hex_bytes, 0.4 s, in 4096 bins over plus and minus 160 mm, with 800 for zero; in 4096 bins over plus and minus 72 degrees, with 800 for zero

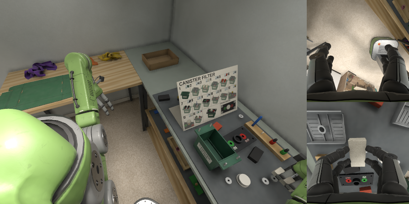R 551 620 142, 0 100 0, -91 0 -42, 36, tips 18 -27 146, 18 25 146, -18 26 146, -18 -27 146. L -289 539 464, 0 100 0, 89 0 -46, 126, tips 18 74 147, 18 -74 147, -18 -74 147, -18 74 147. Base. Camera 1526, 0 74 67, 100 0 0

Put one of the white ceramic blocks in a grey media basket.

A475268B57FD7F8823D4D8008008008008008008008008008008008008028067FD800800800000800800800800800800800800800800800800800800800
